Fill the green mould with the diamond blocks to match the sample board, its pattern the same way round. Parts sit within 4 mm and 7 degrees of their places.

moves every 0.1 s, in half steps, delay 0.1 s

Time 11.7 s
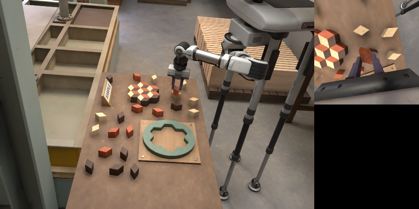C537 R544726586500600500598500482030e627666549

R509500386500460500500
R509500386497460500500
R509500386497460500500
R508500388500460500500
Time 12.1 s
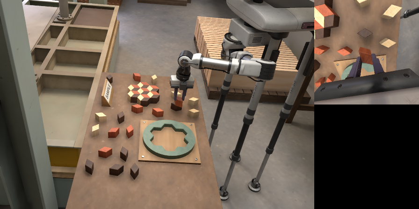C537 R546726562500600500599500511030e635666550

R507500389500462500500
R507504392500464500500
R507518409497470500500
R505530431497476500500
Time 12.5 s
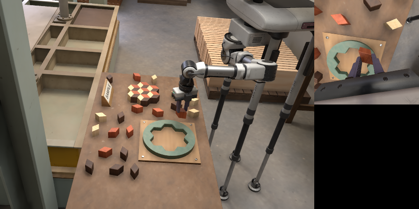C537 R547727539500600501593500538030e637668550

R503528457499486502500
R501518478500494500500
R500508493
R498504499
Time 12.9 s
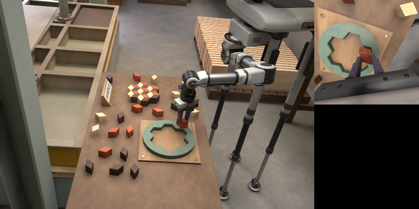C537 R548732528500600500587500549030e636671549

hold
hold
hold
R502502501
R504506501
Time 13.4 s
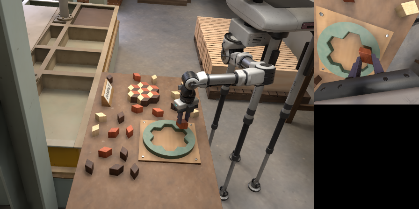C537 R548733528500600500587500549030e636671549

R506510499
R503512500
R500512500
R500512500498500499500
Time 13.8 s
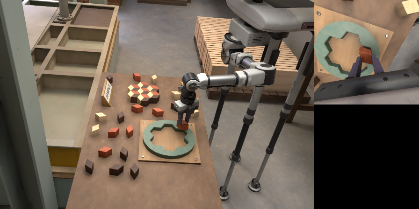C537 R549735528500600500587500549030e636672549

R500512500
R500512500
R500512500
R500512500
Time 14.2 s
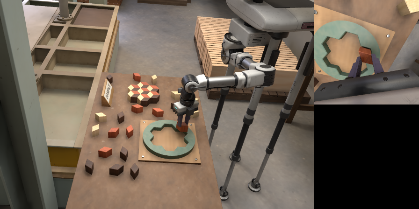C537 R549737528500600499587500549030e636673549

R500512500
R500512500
R500512500
R500512500
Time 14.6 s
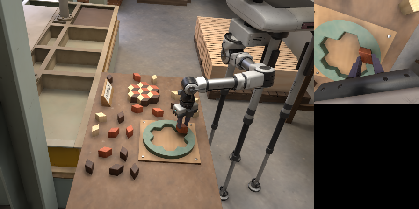C537 R549740528501600500587500549030e636674548

R500512500
R498510499
R498510499
R498512499
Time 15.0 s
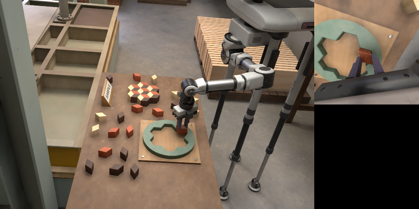C537 R549742528500600499587500549030e636675548

R498510499
R498506499500500500510
hold
hold
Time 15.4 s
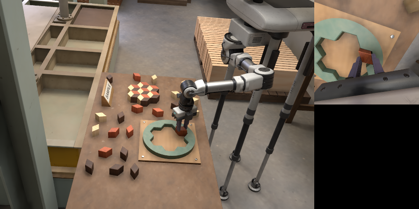C537 R548744528501600499587500548030e636676548

hold
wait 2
R502490501
R501476506500498500500
R499460524500494500500
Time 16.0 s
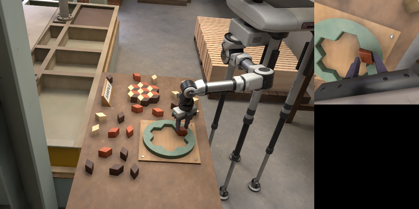C537 R548743528500600499587500548040e636676548

R496454548500492500510
R496466578500486500500
R496484598500480500500
R494496609500474500500
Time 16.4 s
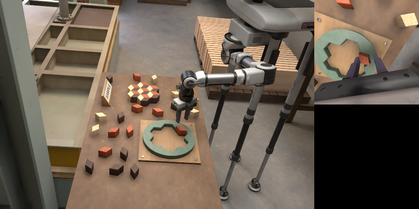C537 R548735537500600499584500554042e637670549

R495500615502472501500
R495502615503474500500
R495504612501476498500
R495514605500480500500
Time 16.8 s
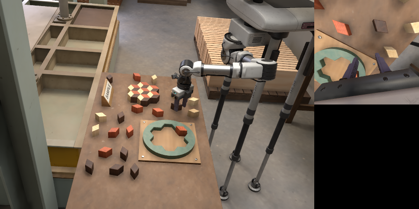C537 R547735561500600499573500569050e636666551

R494524594502484501500
R497524563502490501500
R497516533
R500508513500498500500
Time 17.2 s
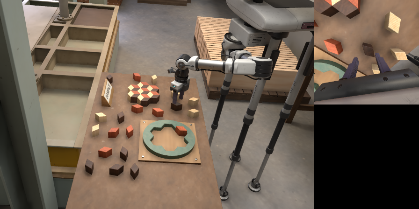C537 R546739580500600499564500577050e630663550

hold
hold
hold
hold
R500510500
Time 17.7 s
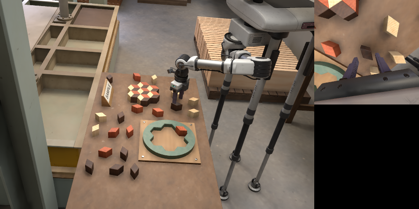C537 R546740581500600499563500577050e629663550

R500518500
R500526500501500498500
R500528500
R501522498
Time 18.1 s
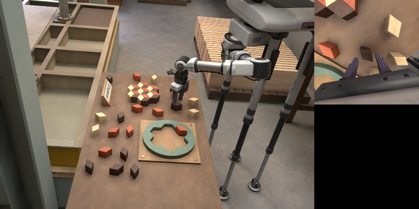C537 R546743581501600500563500577050e628665550

R500512500
R500506500
hold
hold
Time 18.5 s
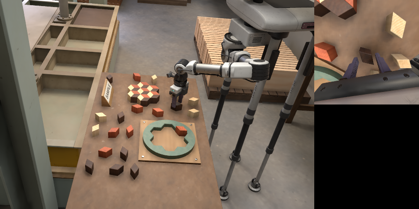C537 R546746581501600500563499578050e628666549

R500498500500500500460
R500500500500500500460
R500500500500500500460
R500500500500500500460
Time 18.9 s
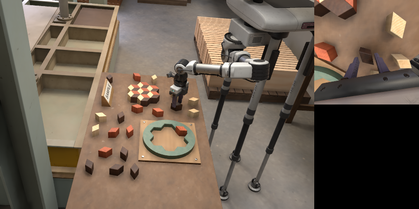C537 R546746581501600500563499578038e628666549

R500500500500500500469
hold
R500498500
R500486500
R500468497
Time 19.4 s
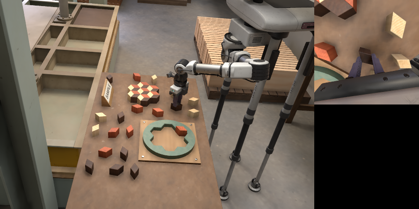C537 R546746581501600500563499578030e628666549

R501442488500494500500
R502422474500488500500e526500502
R504420452500482500500e529508502
R504436430500476500500
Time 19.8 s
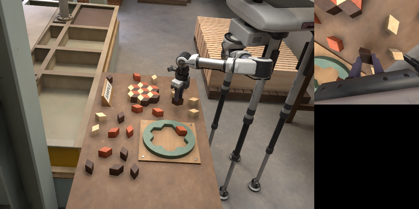C537 R547733577500600500559500581030e631664550

R503462411500472500500
R504486400500470500500
R506500394500468500500
R504500392500468500500
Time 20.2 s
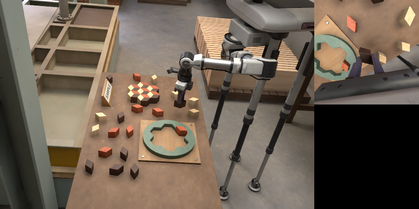C537 R547726558501600500541499591030e636664551

R504500392497468500500
R503500394497468500500
R504502397497468500500
R503506404500472500500
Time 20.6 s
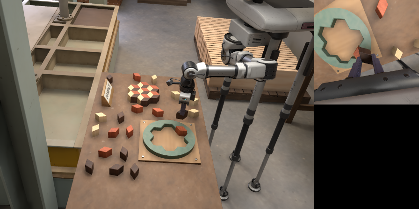C537 R548726536501600500519500598030e637665551

R504518420500476500500
R502528438497482500500
R501528463497490500500
R501520483500494500500
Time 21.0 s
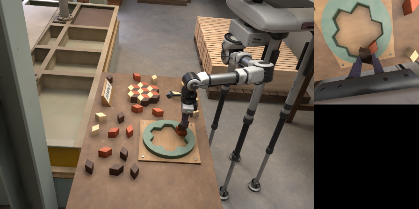C537 R549731521501600500503500600030e634669549

R499510494500498500500
hold
hold
hold
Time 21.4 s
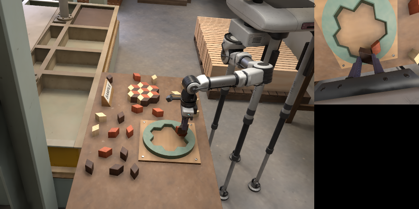C537 R548733519501600500502500600030e633670549

R500502500
R502506501
R502512501
R500512500
R500512500
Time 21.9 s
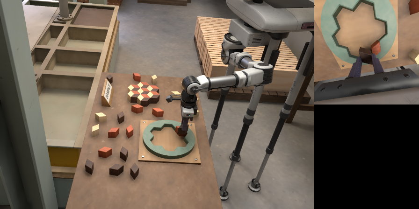C537 R549734519501600500502500600030e633671549

R500510503
R502510504
R502510504
R500512503
